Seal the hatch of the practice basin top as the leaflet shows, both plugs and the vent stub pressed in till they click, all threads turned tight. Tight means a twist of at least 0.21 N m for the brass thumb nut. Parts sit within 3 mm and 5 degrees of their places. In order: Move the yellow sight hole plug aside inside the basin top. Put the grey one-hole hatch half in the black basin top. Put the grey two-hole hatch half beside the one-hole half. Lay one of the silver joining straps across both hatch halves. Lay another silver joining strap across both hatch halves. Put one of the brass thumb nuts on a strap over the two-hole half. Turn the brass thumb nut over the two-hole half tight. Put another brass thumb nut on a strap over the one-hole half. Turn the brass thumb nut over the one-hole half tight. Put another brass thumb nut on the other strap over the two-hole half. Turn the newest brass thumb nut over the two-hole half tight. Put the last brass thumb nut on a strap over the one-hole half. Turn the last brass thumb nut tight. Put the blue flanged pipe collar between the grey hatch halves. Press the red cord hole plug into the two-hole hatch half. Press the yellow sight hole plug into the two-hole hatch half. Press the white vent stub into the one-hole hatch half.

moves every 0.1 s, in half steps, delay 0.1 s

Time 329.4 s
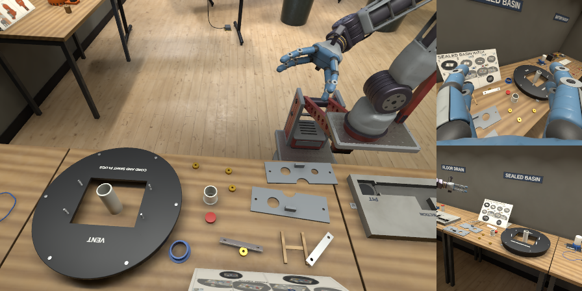C548 R560592398434520428425481563126t518426647i518574647m482574647r482426647e683531443

hold
R500496500
R500486503e501488507
R500474503e498472514
R501460504e499460521
R501452502e504458525
R501446504e505458526
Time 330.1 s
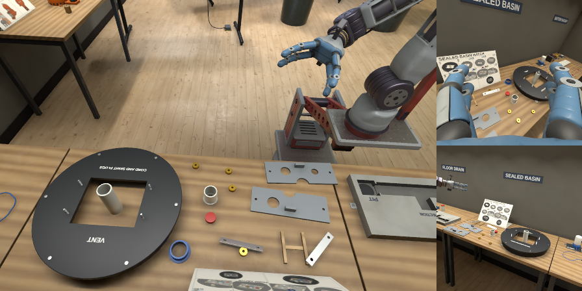C548 R560585399434520428425481563126t518426647i518574647m482574647r482426647e684524446

R500448503e504456528
R500454503e498456530
R501460502e495454532
R501456502e496454534
R500454503e494454535
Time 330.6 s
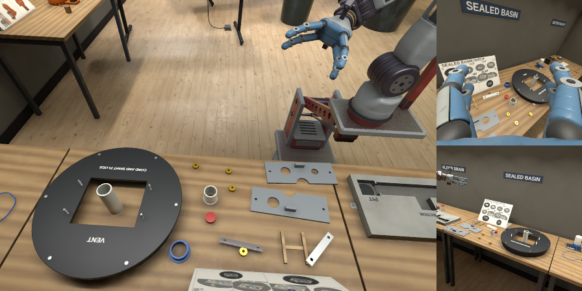C548 R560573399434520428425481563126t518426647i518574647m482574647r482426647e684513454

R498458501e491454535
R498460501e490454536
R500456500e491454537
R501454502e491454540
R502456499e488452540
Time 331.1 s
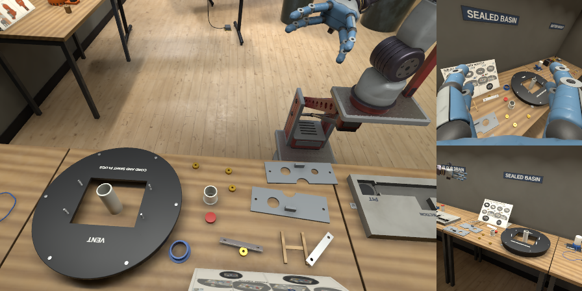C548 R560562400434520428425481563126t518426647i518574647m482574647r482426647e682501464

R502458499e485452542
R500460497e479452542
R499468496e472450539
R499482493e477466526
R499494493
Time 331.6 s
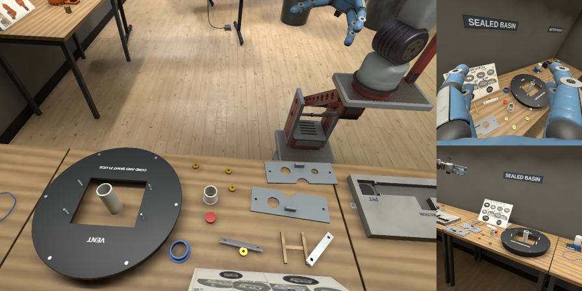C548 R560552399434520428425481563126t518426647i518574647m482574647r482426647e676489474

hold
hold
hold
hold
B500499500
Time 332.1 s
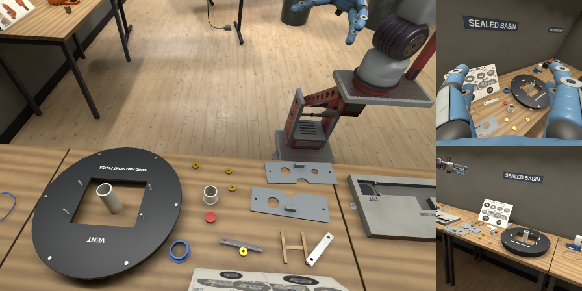C548 R560552398434520428425481563126t518426647i518574647m482574647r482426647e676489473

B500495502
B500489505
R500500500 B500483509
B500477511
B500470514
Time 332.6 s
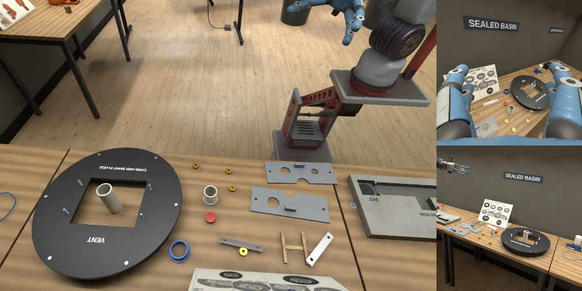C548 R556552396435520426424481562126t518426647i518574647m482574647r482426647e671489474

B499464517
B498459520
B498454522
B497448524
B496443526
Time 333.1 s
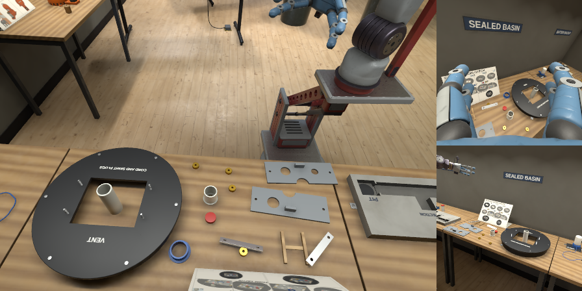C548 R543552390441520422420481556126t518426647i518574647m482574647r482426647e652489476

B495439528
B493436530
B490433532
B489430533
B487427534
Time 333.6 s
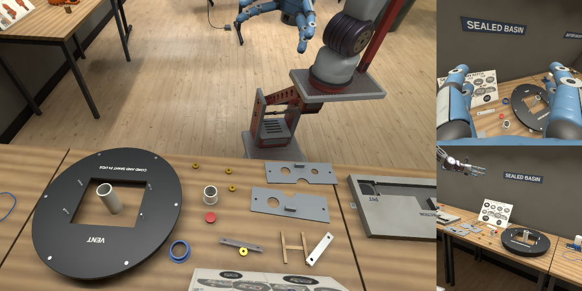C548 R524552383450520416414481547126t518426647i518574647m482574647r482426647e623489480

B485425535
B483424535
B481424536
B478425536
B477426536
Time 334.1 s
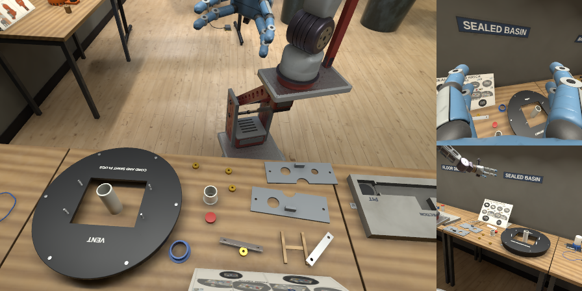C548 R502552376461520410409481536126t518426647i518574647m482574647r482426647e588489485

B476427535
B474430534
B472433533
B473436532
B473438531
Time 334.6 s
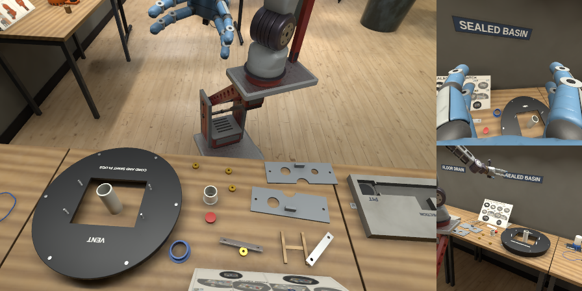C548 R482552372472520406405481525126t518426647i518574647m482574647r482426647e554489490

B473443530
B473448528
B474453525
B476457523
B478461521
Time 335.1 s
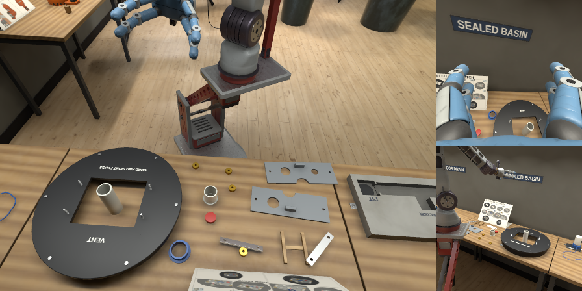C548 R467552370481520404403481515126t518426647i518574647m482574647r482426647e528489495

B480467519
B482473515
B486478512
B489482510
B492488507
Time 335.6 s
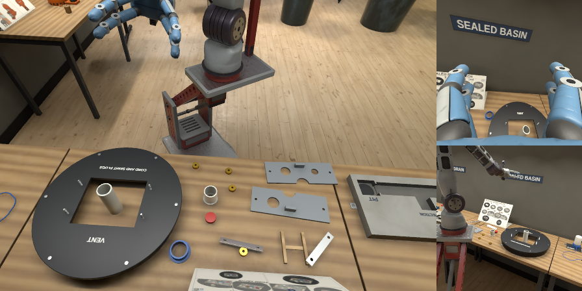C548 R459552369486520403402481510126t518426647i518574647m482574647r482426647e514489497

B495493504
hold
hold
hold
hold
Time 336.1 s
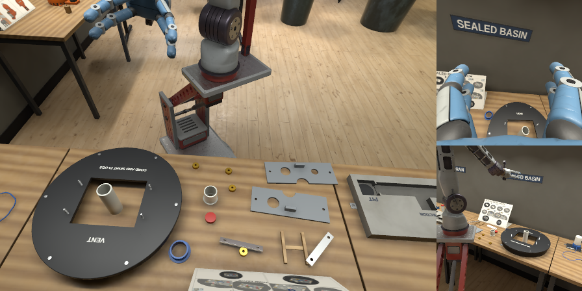C548 R458552370487520403402481510126t518426647i518574647m482574647r482426647e512489498

hold
R507514489506494495500t500503500i500497500m500497500r500503500
R515528481513488490500t500507500i500494500m500494500r500506500
R519542472519484485500t500509500i500491500m500491500r500509500
R520552474523482484500t500510500i500490500m500490500r500510500
R519570472531482481500t500509500i500489500m500489500r500511500
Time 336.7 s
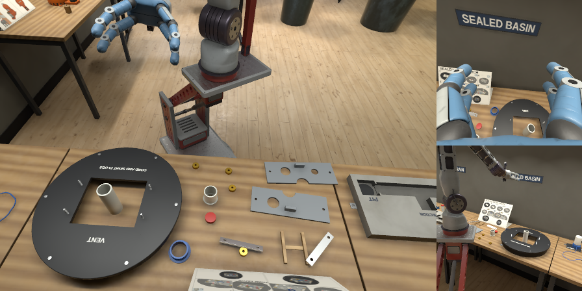C548 R462558366497529404401488500116t518434647i518566647m482566647r482434647e507489491

R519584475540482479500t500507500i500489500m500489500r500511500
R511596481545484480500t500505500i500489500m500489500r500511500
R501604492552488482500t500505500i500489500m500489500r500511500
R487608500556494487500t500506500i500489500m500489500r500511500
R475608507557498491500t500507500i500489500m500489500r500511500
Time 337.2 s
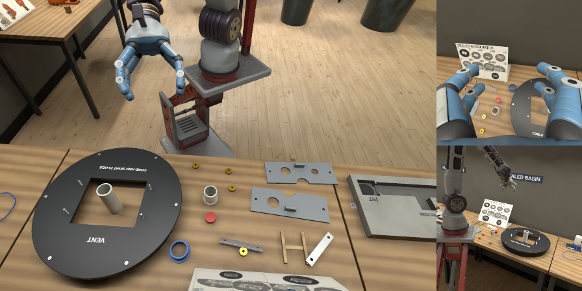C548 R465582362516561423401509486089t518445647i518550647m482550647r482450647e496490474

R460608514556504497500t500508500i500489500m500489500r500511500
R448606518556508504500t500509500i500490500m500490500r500510500
R432602520554514511500t500509500i500495500m500495500r500505500
R421596519552518518500t500509500i500496500m500496500r500504500
R411584516546520523500t500509500
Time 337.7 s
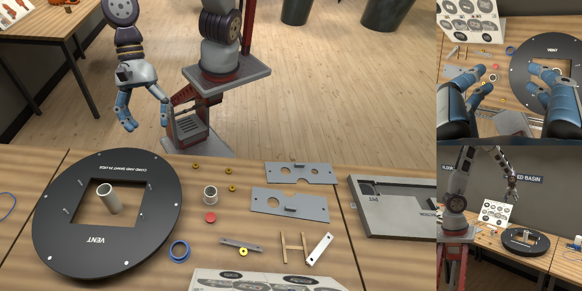C548 R452611367512590459401513499063t518458647i518537647m482537647r482463647e484496454

R408576509540522525500t500505500
R418568496529530521500t500502499i500496499m500496499r500504499
R435566482518540514500t500502500i500499500m500499500r500501500
R458566472507550502500
R473572465501558494500t500501500i500501500m500501500r500499500
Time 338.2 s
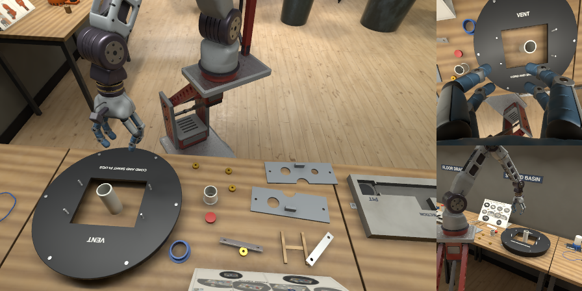C548 R432630367492599485404496526053t518465647i518533647m482533647r482467647e474507437

R483574465498558491500
R488572469497554492500
R490566475498546494500
R494562479498538494500
R495554484499530496500
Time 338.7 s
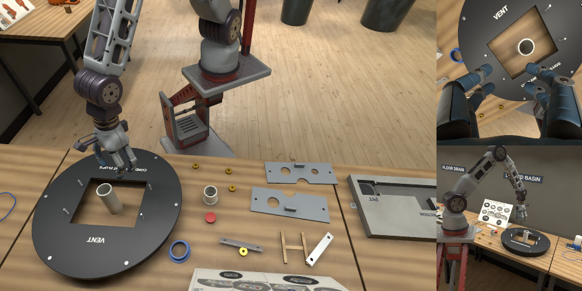C548 R427648360492599488425502566053t518465647i518534647m482534647r482466647e466519424

R497544490498524497500
R498526494499514498500
hold
hold
hold
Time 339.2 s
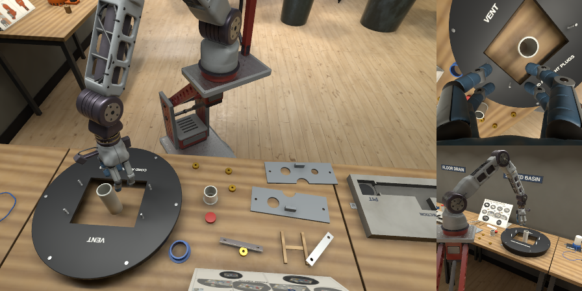C548 R427655358493599488436505576053t518465647i518534647m482534647r482466647e465523420

R500484500497502492500
R498468501493502485500
R497448502490504477500
R498442501491506472500
R497444502490506465500
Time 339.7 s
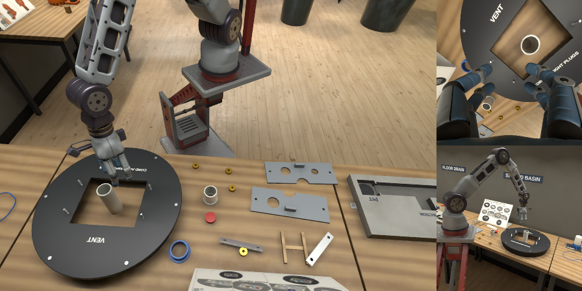C548 R427646358506598482440518578053t518465647i518534647m482534647r482466647e463519426

R496458501488506461500
R496486501486508460500
R497516500489508460500
R497548500491508459500
R498568501491508459500
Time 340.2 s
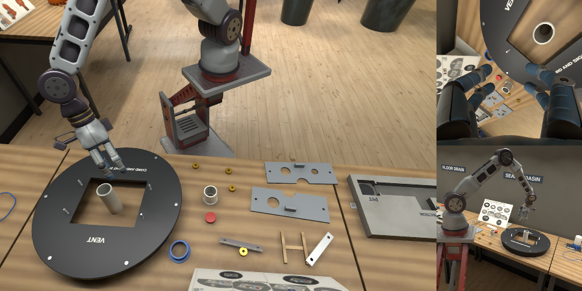C548 R427645358537588471455544578053t518465647i518534647m482534647r482466647e451525428

R497580502491508459500
R496582501492508461500
R496584501492508461500
R498582501494508459500
R498578501495506461500
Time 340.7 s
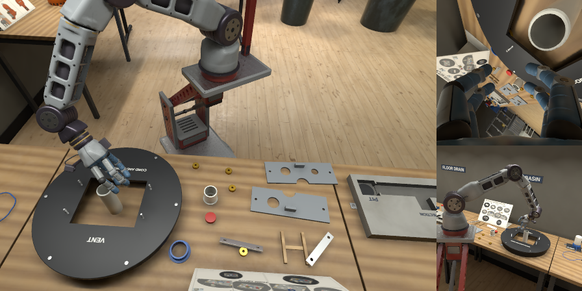C548 R427665358562568461480562576053t518465647i518534647m482534647r482466647e434549423

R497572500494506464500
R498560501495506471500
R498546501496504478500
R500524500497502487500
R500510500
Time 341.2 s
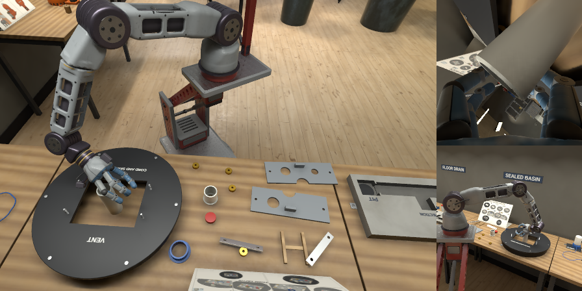C548 R427678358575550457498567574053t518465647i518534647m482534647r482466647e425571421

hold
hold
R506494495500502510500
R511488491500502520500
R520480487499500528500
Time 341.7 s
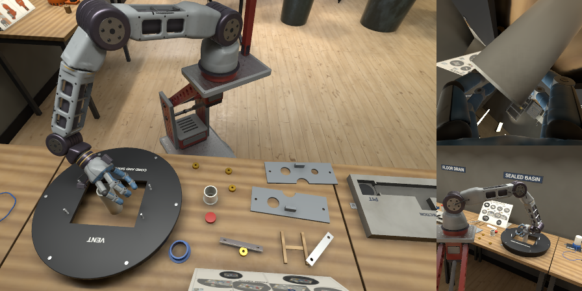C548 R428677357571555456494567574053t518465647i518534647m482534647r482466647e427566421

R522478483500500536500
R528478478499496541500
R532484475500490543500
R535496470498480542500
R534508466496472541500
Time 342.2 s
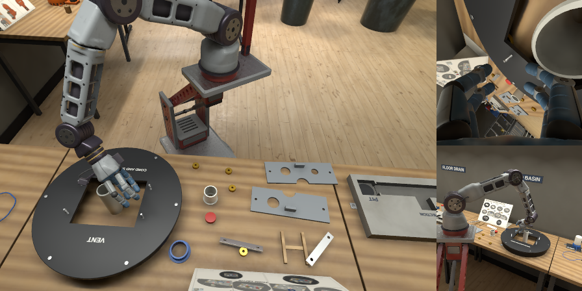C548 R435674351552575460467561572053t518465647i518534647m482534647r482466647e440549417

R528518468494466538500
R517522474491462530500
R502526480487460523500
R490528485487460515500
R488526491489464511500
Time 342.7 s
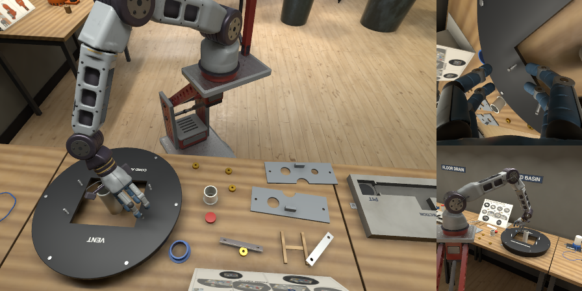C548 R438680345544584468432554550053t518465647i518534647m482534647r482466647e446551410

R489518493489472509500
R495510497494484505500
hold
hold
hold
R500508497500500503500
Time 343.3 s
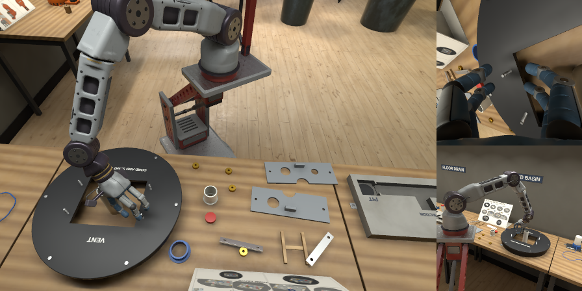C548 R436682344544585470424553538053t518465647i518534647m482534647r482466647e445554409

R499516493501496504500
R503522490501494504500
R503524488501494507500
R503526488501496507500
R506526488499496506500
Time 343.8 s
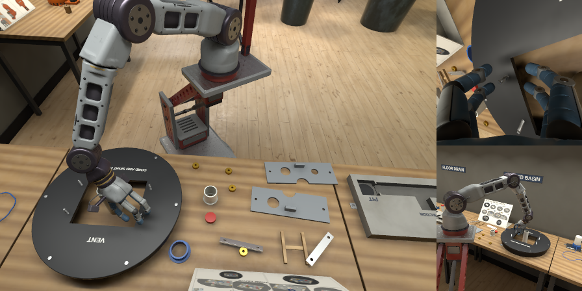C548 R437688342541587473420549535053t518465647i518534647m482534647r482466647e446559406

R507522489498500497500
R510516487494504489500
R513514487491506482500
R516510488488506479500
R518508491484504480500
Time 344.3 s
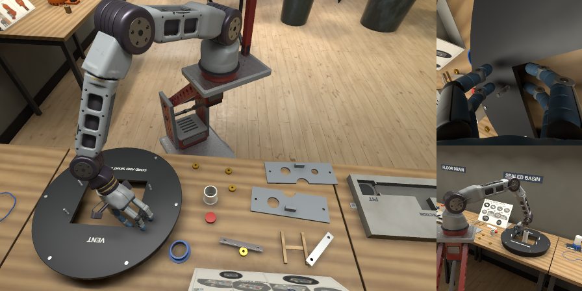C548 R440692338549581467426558534053t518465647i518534647m482534647r482466647e444565405

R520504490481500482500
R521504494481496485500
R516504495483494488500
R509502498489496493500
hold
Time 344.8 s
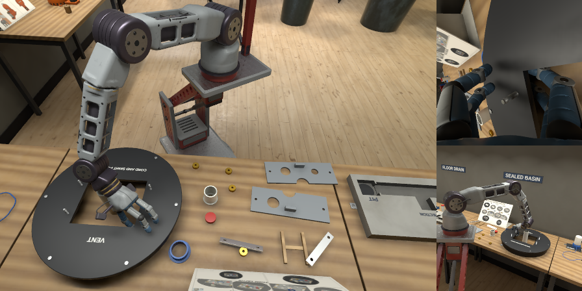C548 R444693336558569457433571523053t518465647i518534647m482534647r482466647e441571406

hold
hold
R504500499499498498500t500501500i500499500m500499500r500501500
R510502497495496497500t500505499i500492499m500492499r500508499
R513502495492494496500t500501500i500499500m500499500r500501500
R513502495492494496500t500504499i500495499m500495499r500505499
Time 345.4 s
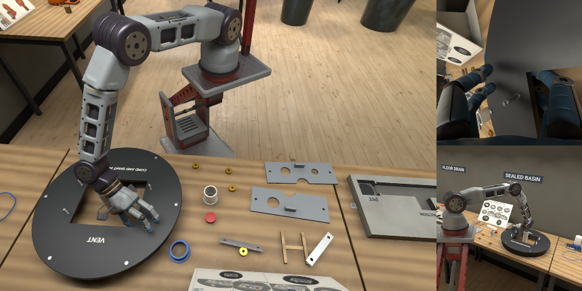C548 R446693336561567456434573519046t518468646i518530646m482530646r482470646e441572405

R513502495495494497500t500499500i500502500m500502500r500498500
R515504496496494495500t500501500i500499500m500499500r500501500
R512506493496494495500
R509506493499496496500t500507499i500490498m500490498r500510498
R507504492502496496500t500515497i500478494m500478494r500522494
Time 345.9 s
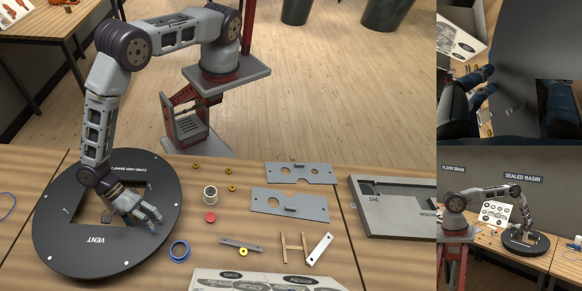C548 R449694334565563457436575513043t518470646i518529646m482530646r482471646e441576404

R506502495t500518495i500474491m500472491r500527491
Rt500496501i500507502m500503502r500499501
R508502494i500515505m500511505r500498501
Rt500486504i500517505m500515506
Rt500495502i500512503m500508503r500498501
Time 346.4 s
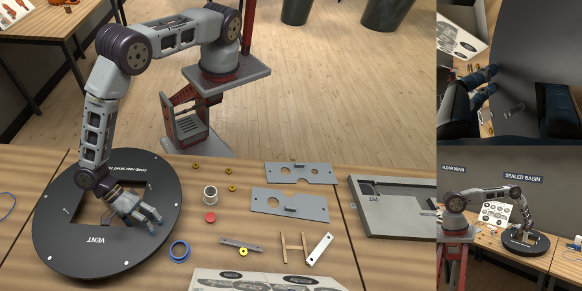C548 R449694334567562458437577513042t518472646i518529647m482532647r482471646e441577404

Rt500499501i500507501
R503502500500496500500t500501500m500499500
R502502503499490498500i500501500m500496500
R504502505500488500500i500498499m500494499
R504500505500488500500t500498500i500499499m500497499r500498500
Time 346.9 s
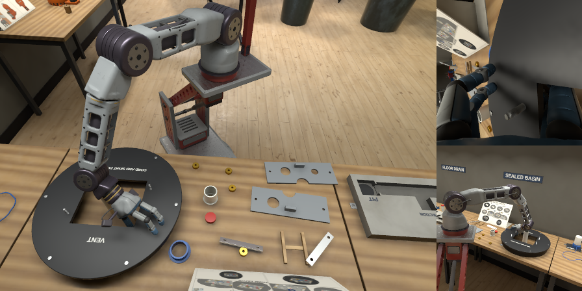C548 R450694335568562462436576510049t518471647i518536648m482534648r482469647e441579404

R505500503i500499499m500498499
R506502501i500499499r500498500
R507502499t500497499i500500499m500501499r500498499
Rt500498500
R503500500498502501500t500497500i500502500m500502500r500497500
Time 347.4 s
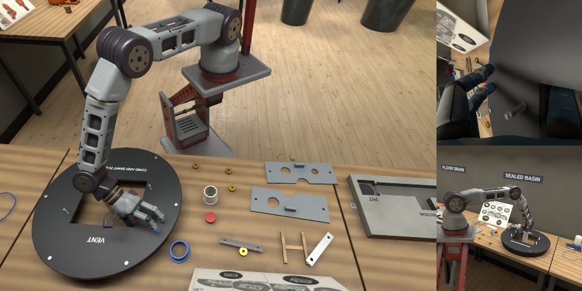C548 R450694335570562464436576508052t518467646i518535646m482534646r482467646e441579403

R500500500497506502500t500498500m500501500r500498500
R499500498497508505500t500497500i500503500m500503500r500497500
R499500498495510506500i500502500
R498498497493512508500t500497500i500503500m500503500r500497500
R496498498495514506500i500501500
